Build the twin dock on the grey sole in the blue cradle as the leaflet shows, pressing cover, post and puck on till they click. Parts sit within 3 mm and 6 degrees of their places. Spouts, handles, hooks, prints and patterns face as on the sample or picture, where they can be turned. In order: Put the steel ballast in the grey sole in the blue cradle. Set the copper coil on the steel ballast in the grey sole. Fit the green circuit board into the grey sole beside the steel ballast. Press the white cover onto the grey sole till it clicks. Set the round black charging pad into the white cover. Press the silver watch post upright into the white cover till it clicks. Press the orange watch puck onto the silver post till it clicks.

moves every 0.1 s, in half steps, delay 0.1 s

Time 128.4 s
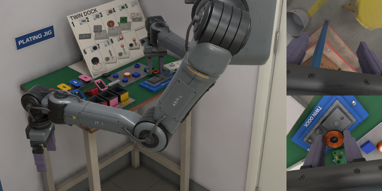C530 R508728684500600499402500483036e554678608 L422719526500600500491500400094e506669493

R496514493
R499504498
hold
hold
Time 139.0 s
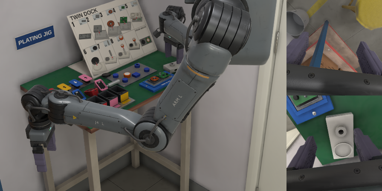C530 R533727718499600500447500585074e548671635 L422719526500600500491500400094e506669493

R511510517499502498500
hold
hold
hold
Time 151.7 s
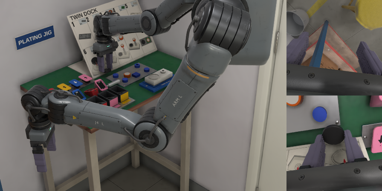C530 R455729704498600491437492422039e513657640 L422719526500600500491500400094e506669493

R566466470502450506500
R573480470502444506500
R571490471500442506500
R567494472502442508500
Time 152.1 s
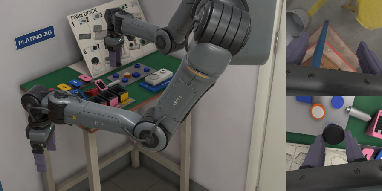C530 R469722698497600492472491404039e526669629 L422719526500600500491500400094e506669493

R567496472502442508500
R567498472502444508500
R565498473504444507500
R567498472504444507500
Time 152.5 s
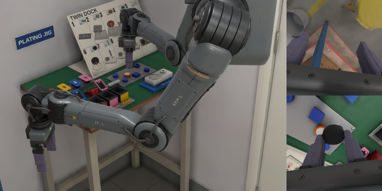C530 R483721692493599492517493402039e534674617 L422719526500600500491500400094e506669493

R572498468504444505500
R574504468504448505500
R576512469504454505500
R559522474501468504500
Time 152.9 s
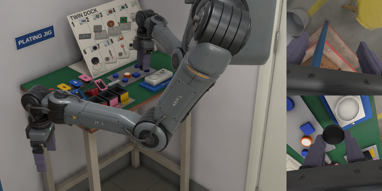C530 R500722685492599493555499417039e537677604 L422719526500600500491500400094e506669493

R530530487501482502500
R510524497
R502512499500498500500
hold
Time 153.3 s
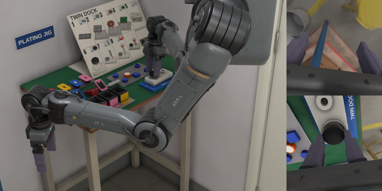C530 R506727682491599492565500424039e539677601 L422719526500600500491500400094e506669493

hold
hold
hold
R500502500
R500504500502500501500
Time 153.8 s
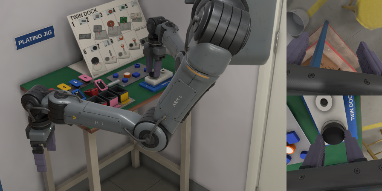C530 R506727682491599492565500424039e539677601 L422719526500600500491500400094e506669493

R500506500
R500508500
R500508500
R500506500
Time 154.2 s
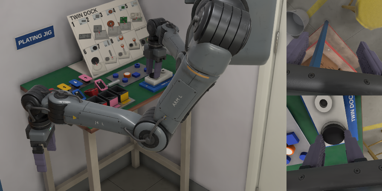C530 R506729682491599493565501424039e539677601 L422719526500600500491500400094e506669493

hold
hold
R500500500500500500516
hold
hold
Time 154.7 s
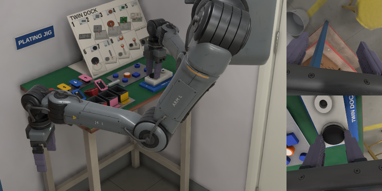C530 R506729682491599493565501424039e540677601 L422719526500600500491500400094e506669493

hold
hold
R498488501
R496470501498500501481
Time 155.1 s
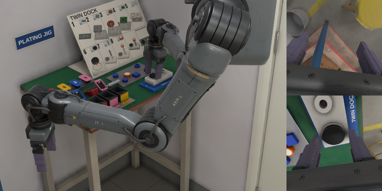C530 R506729682491599493565501424055e539677601 L422719526500600500491500400094e506669493

R471464502494502508500
R437470500488504516500
R412482499482506522500
R400492500479506527500
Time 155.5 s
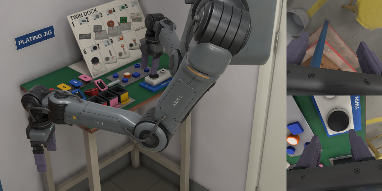C530 R496722682482597487564502423042e526674603 L422719526500600500491500400094e506669493

R400498500476506530500
R400500500474508533500
R404506501477508530500
R415516500480506525500
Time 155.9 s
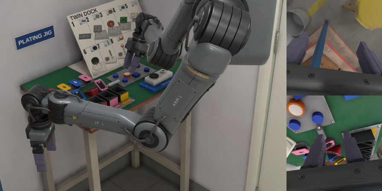C530 R474722682458586471559501419036e510665611 L422719526500600500491500400094e506669493

R437524500486504517500
R465528500492502509500
R487522500
R498510501501502502500
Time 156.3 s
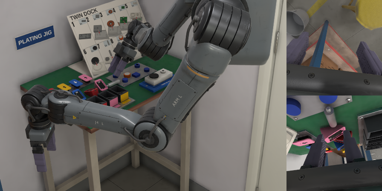C530 R462727682449578464557499418036e507663617 L422719526500600500491500400094e506669493

hold
R500500500500500500500
hold
hold
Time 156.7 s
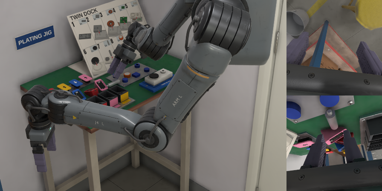C530 R462728682448578464557500418036e507662616 L422719526500600500491500400094e506669493

hold
R502500499
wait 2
R500504500
R499518498499500502500
R501534498
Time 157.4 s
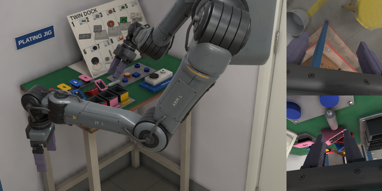C530 R462729682448578464557500418036e508663617 L422719526500600500491500400094e506669493

R502538499
R501532502500500500464
R500520500
R500508500
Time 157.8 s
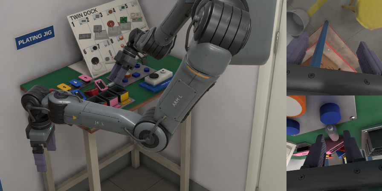C530 R462736682447577463557500418035e510664620 L422719526500600500491500400094e506669493

hold
hold
hold
hold
hold
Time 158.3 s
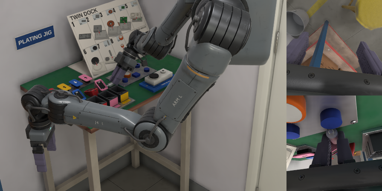C530 R462737682447577464557500418016e510664620 L422719526500600500491500400094e506669493

R500480500502500499500
R505458503505498494500
R516444506516496483500
R529438508528496473500
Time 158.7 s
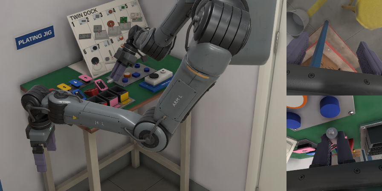C530 R464729683453582468558502418016e510665615 L422719526500600500491500400094e506669493

R547444509532496468500
R560456512535494463500
R567468514538494460500
R569478515538494460500
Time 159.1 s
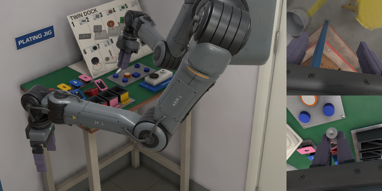C530 R476718685480598492562507422016e527673609 L422719526500600500491500400094e506669493

R571486514536494458500
R572490516536494458500
R573492516536494458500
R575494513533494457500e614478583
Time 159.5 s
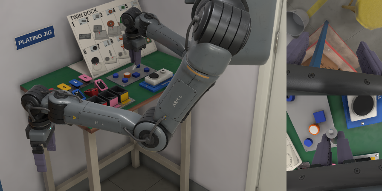C530 R492716688512597521568507427016e555676621 L422719526500600500491500400094e506669493

R577492513533494457500e599464588
R579492514533494457500e581456583
R579498514528494460500e565454571
R575506513524496468500
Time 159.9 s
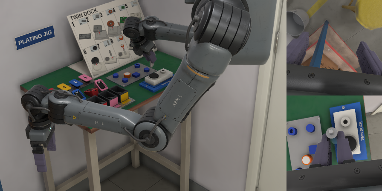C530 R510714691540580544573502432016e574667639 L422719526500600500491500400094e506668493

R550520508517498478500
R522528504507500488500
R504518501
R500504500500500500500
